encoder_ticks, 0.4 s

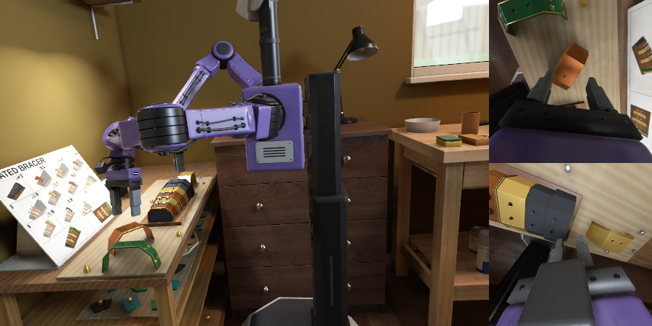R joints 143 16 30 114 -29 -54 30, 442 -125 131, 0 0 -100, 56 -83 0, 26. L joints 99 58 74 111 51 109 88, 472 273 110, -1 18 -98, 94 -32 -7, 64. Torso joints 690. Base. Camera -12 1118 444, 15 -96 -24, -99 -13 -8
3671,2226,2393,3347,1721,1438,2389,26,3178,2707,2893,3309,2624,3288,3052,64,690,0,0,2048

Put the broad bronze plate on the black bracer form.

3671,2225,2393,3347,1721,1438,2389,26,3173,2783,2912,3328,2696,3210,2885,64,690,0,0,2048
